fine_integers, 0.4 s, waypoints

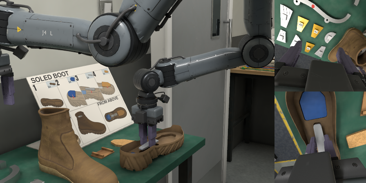R 344 -183 54, 0 0 -100, 97 -25 0, 23. L 612 192 262, 0 0 -100, 0 -100 0, 94. Base. Camera -3 812 473, 35 -91 -23, -94 -35 -2
34354,-18327,5447,-24879,-19177,33,2274,61212,19203,26154,-31413,-1,-4,9400,0,0,0

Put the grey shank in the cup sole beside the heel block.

34308,-18350,4640,-24877,-19177,22,49,61214,19199,26157,-31416,-1,-2,9400,-21,-7,-5
